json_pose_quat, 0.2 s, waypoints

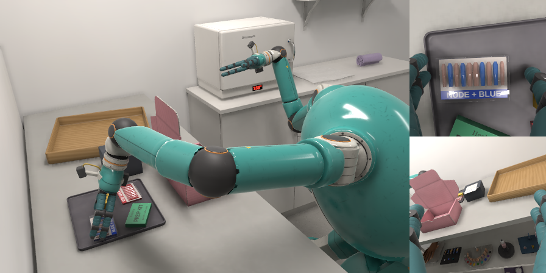R 447 -387 224, 67 74 -7, 68 -65 -35, 126, tips 0 -75 146, 12 74 147, -12 74 147. L 661 361 32, 32 26 -91, 51 -86 -7, 116, tips 0 67 147, 12 -67 148, -12 -67 148. Base. Camera 177 1036 598, 25 -87 -42, -97 -25 -5
{"right": {"position": [0.447, -0.387, 0.224], "rotation": [0.384, -0.711, -0.171, -0.564], "gripper": 0.126, "thumb": [0.000, -0.075, 0.146], "index": [0.012, 0.074, 0.147], "middle": [-0.012, 0.074, 0.147]}, "left": {"position": [0.661, 0.361, 0.032], "rotation": [0.087, -0.944, -0.252, -0.195], "gripper": 0.116, "thumb": [0.000, 0.067, 0.147], "index": [0.012, -0.067, 0.148], "middle": [-0.012, -0.067, 0.148]}, "base": [0.000, 0.000, 0.000]}

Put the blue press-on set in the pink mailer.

{"left": {"position": [0.654, 0.360, 0.027], "rotation": [0.087, -0.944, -0.252, -0.193], "gripper": 0.102, "thumb": [0.000, 0.056, 0.149], "index": [0.012, -0.058, 0.150], "middle": [-0.012, -0.058, 0.150]}}
